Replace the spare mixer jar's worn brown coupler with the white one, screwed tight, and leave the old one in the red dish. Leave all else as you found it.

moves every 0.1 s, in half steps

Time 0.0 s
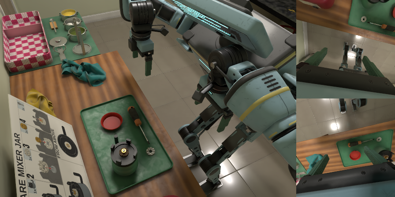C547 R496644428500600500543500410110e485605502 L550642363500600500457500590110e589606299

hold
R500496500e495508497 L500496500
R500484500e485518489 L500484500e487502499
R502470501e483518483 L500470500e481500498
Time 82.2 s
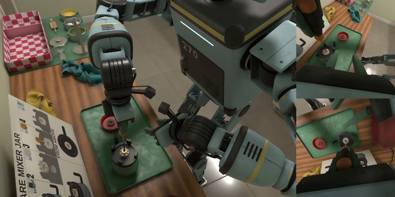C547 R483645354500600500528500404029e471589430 L506654363450565557576501565044e604620297

R500504500500616500500
R500504500500616500500
R500504500500616500500
R500504500500618500500e506484496
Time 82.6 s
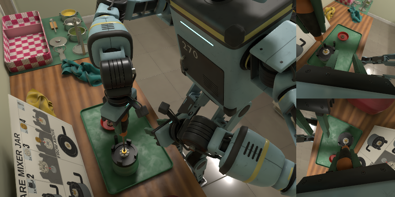C547 R483645354501600500444500417029e471588430 L506654363450565557576501565044e604620297

R500504500502616501500
R500504500501618503500
R499504502499618502500
R497504501500616500500
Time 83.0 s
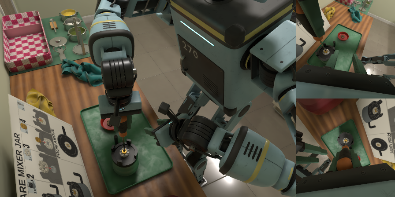C547 R483645354500600500400500490029e472584430 L506654363450565557576501565044e604619297

R497504501500616500500
R500504500502616501500
R499504502502616501500e511480494 L500500500
R499504502502616501500
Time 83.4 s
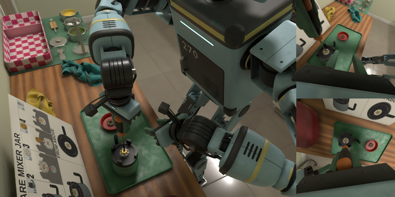C547 R483645354501600500429501570029e474581429 L506654363450565557576501565044e604620297

R499504502502616501500
R499504502502616501500
R499504502502616501500
R499504502502616501500
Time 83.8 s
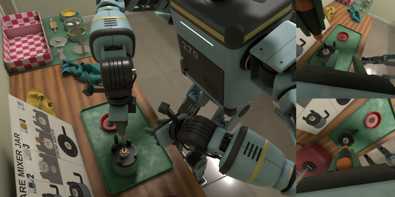C547 R483645354500600500508500600029e476577429 L506654363450565557576501565044e604620297

R499504502500616500500
R499502502500608500500
R500494500502568501500
R500486500502516501500
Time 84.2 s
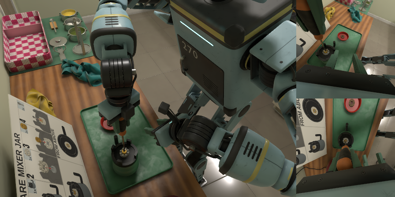C547 R483645354500600500572500569029e478574429 L506654363450565557576501565044e604620297

R498484499502456501500e504494502
R498490499502408501500
R500498500500388500500
R500500500500386500500
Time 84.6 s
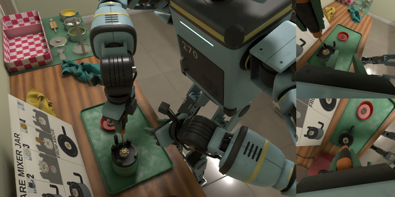C547 R483643354500600500524500597029e477575429 L506654363450565557576501565044e604620297

R500500500500386500500
R501500498500384500500
R500500500502384501500
R500500500502386501500
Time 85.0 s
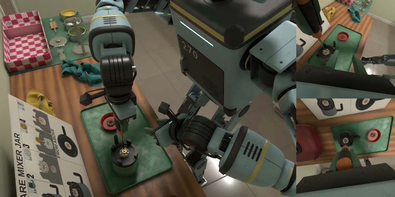C547 R483643354500600500441500581029e475580429 L506654363450565557576501565044e604620297

R500500500500386500500
R502500501501384498500
R502500501500382500500
R500500500500384500500
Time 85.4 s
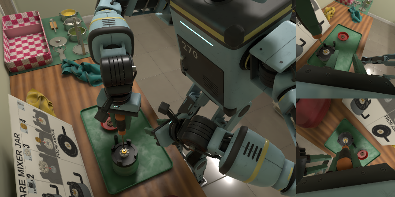C547 R483643354500600500401500517029e473583430 L506654363450565557576501565044e604620297

R500500500502384501500e499510497
R500500500502384501500
R500500500500386500500
R499502502501384498500
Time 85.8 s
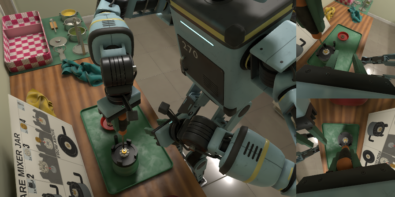C547 R483643354500600500432500427029e472586430 L506654363450565557576501565044e604619297

R500500500500384500500
R500498500500386500500
R502500501502384501500
R500500500502384501500
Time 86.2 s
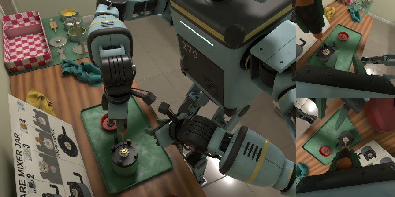C547 R483643354500600500512500401029e471589430 L506654363450565557576501565044e604619297

R500500500502384501500
R500500500500392500500e499500502
R500500500500434500500
R500498500500476500500
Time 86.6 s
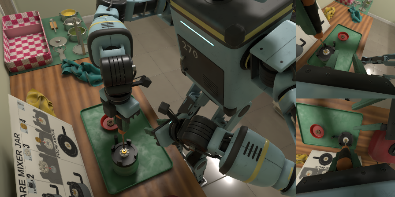C547 R483643354500600500575500434029e471589430 L506654363450565557576501565044e604619297

hold
hold
R502504501
R502508501
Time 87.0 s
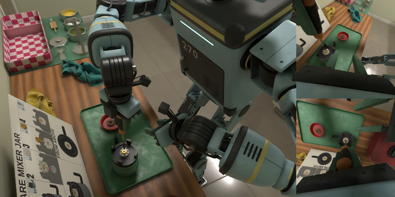C547 R483643354500600500576500435029e471590430 L506654363450565557576501565044e604619297

R500514500
R500516500500508500500
R500510500500548500500
R500504500500590500500
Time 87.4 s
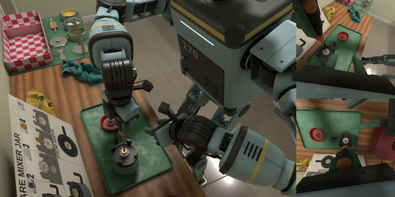C547 R483645354500600500558500418029e471591430 L506654363450565557576501565044e604619297

R500504500500612500500
R500504500500616500500
R500504500500616500500
R500504500500616500500
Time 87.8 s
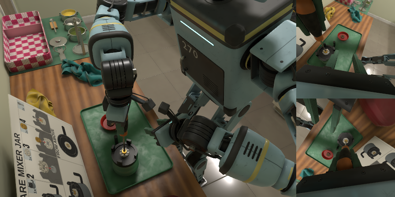C547 R483645354500600500475500403029e471589429 L506654363450565557576501565044e604619297

R500504500500618500500
R499504502500618500500e502486501
R499504502500616500500
R499504502500618500500
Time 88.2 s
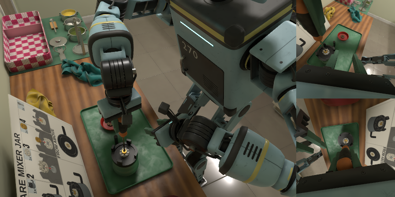C547 R483645354500600500410500457029e472587430 L506654363450565557576501565044e604620297

R500504500500618500500
R500504500500618500500
R500504500502618501500e509484500
R499504502502616501500
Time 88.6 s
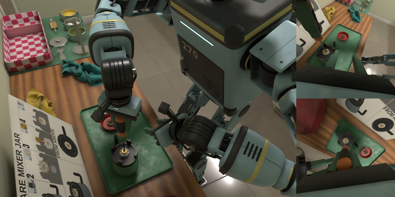C547 R483645354500600500405500533029e473584430 L506654363450565557576501565044e604620297

R499504502500616500500
R499504502500616500500
R497504501502618501500
R498504499503616499500e514480498
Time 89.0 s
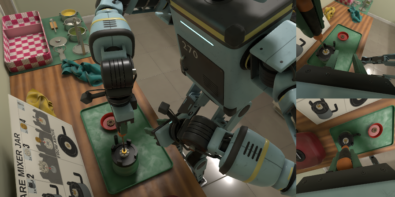C547 R483645354500600500476501597029e474581429 L506654363450565557576501565044e604619297

R499504502502616501500
R499504502502616501500
R499504502500616500500
R499502502500608500500
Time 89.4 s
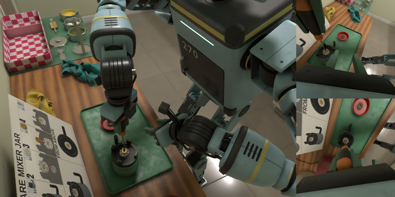C547 R483645354500600499559500581029e476576429 L506654363450565557576501565044e604619297

R500494500502566501500
R500486500502516501500
R500484500502456501500
R498490499500408500500
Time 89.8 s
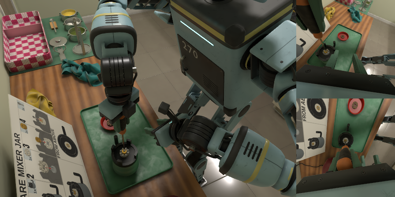C547 R483643354500600500554500584029e478575429 L506654363450565557576501565044e604619297

R498498499500388500500
R498500499500386500500
R500500500500384500500
R500500500500384500500
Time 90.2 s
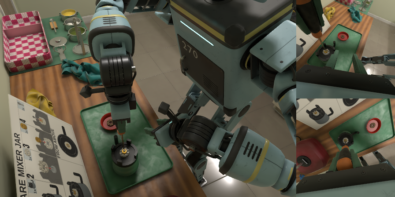C547 R483643354500600500481500598029e475579430 L506654363450565557576501565044e604619297

R501500498502384501500
R501500498502386501500
R501500498500386500500
R502500501500386500500e495508502
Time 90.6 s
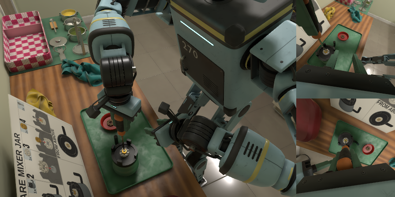C547 R483643353500600500408500538029e473583429 L506654363450565557576501565044e604619297

R502500501500384500500
R500500500500384500500
R500500500500384500500
R500500500503384499500
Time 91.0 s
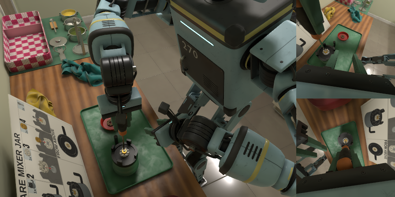C547 R483643353500600500412500453029e472585430 L506654363450565557576501565044e604619297

R500500500502384501500
R502500501500384500500
R501500503500384500500
R499500502500384500500
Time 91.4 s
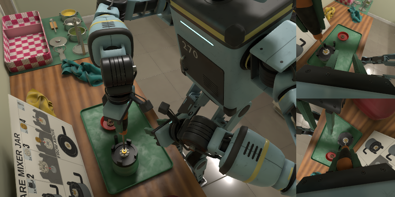C547 R483643354500600500480500402029e471588430 L506654363450565557576501565044e604619297

R500500500502384501500
R501500498502384501500
R502500501503386499500
R500500500501394498500
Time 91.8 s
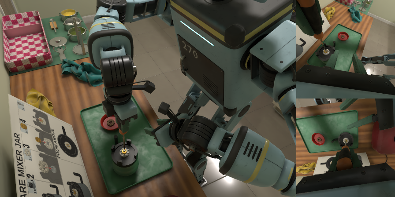C547 R483643354500600501562500421029e471591429 L506654363450565557576501565044e604619297

R500500500500432500500
hold
R500498500500496500500
hold
hold
